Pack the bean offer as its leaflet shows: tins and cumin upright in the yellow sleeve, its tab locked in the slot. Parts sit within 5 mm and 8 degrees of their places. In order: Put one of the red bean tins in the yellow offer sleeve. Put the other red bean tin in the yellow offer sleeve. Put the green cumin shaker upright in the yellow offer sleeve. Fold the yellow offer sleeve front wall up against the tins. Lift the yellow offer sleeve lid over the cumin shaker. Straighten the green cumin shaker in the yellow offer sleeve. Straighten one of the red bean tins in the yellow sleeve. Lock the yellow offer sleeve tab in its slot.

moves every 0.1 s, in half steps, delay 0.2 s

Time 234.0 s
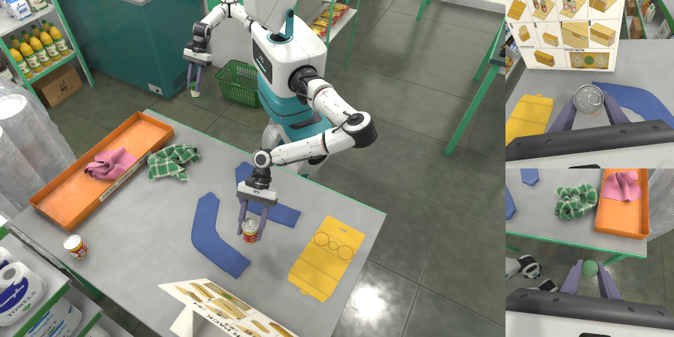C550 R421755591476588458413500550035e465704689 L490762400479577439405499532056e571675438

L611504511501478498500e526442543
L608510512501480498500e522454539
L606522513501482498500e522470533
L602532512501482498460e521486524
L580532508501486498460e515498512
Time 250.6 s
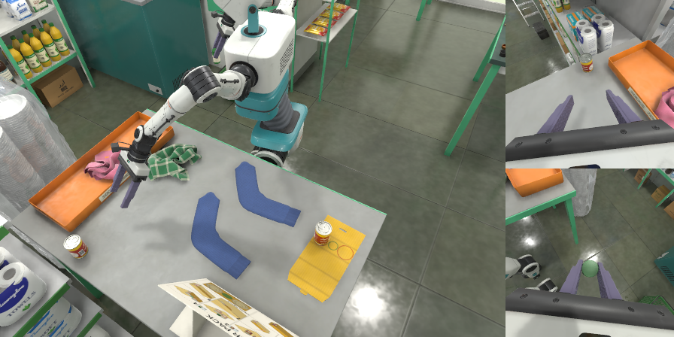C550 R441755663454588485469500595035e539704705 L370754436449577461439500579080e459650459

hold
hold
L481506487
L461512472
L444520460499502502500
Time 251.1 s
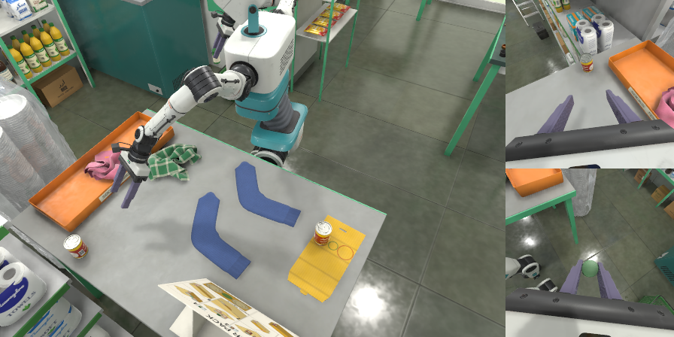C550 R440755663454588485469500595035e539704706 L370754435449577461439500579080e459650459

L432522453e453544490
L426524449e448550493
L424524451497502501500e451562488
L424522451e459572484
L430520451499502504500
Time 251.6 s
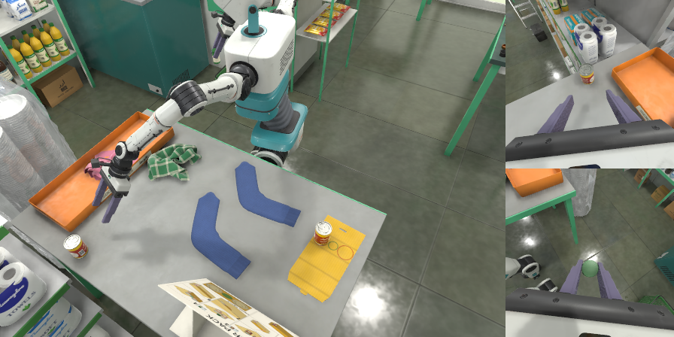C550 R440755663454588485469500595035e539704706 L353760423449576461440500580080e448661456

L446516460
L461512472
L480504485
hold
L498498499
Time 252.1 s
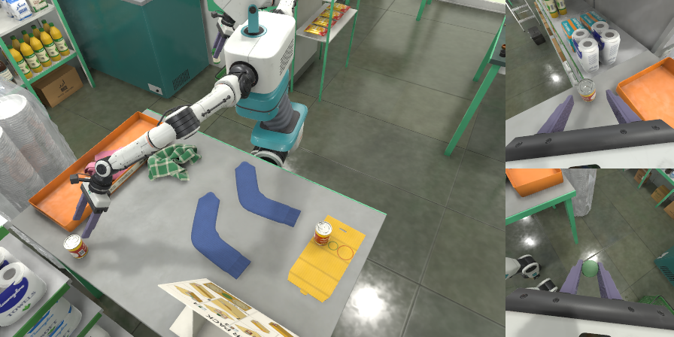C550 R440755663454588485469500595035e539704706 L338765413447576461440500580080e440680452

hold
hold
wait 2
Le506510494
Le513524487
Le515530486
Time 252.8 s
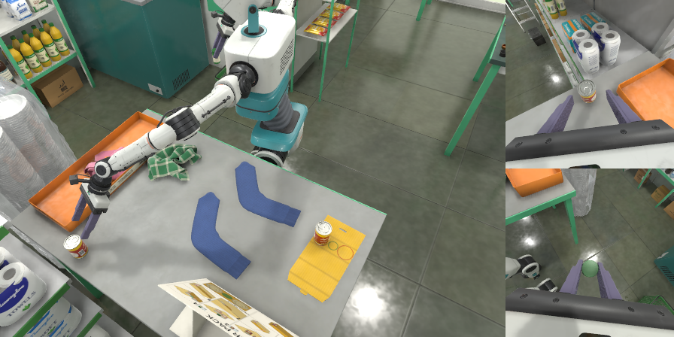C550 R440755663454588485469500595035e539704706 L338765413447575461441500580080e440681452

Le515534486
Le512528489
Le507526492
Le506522494
L495506496
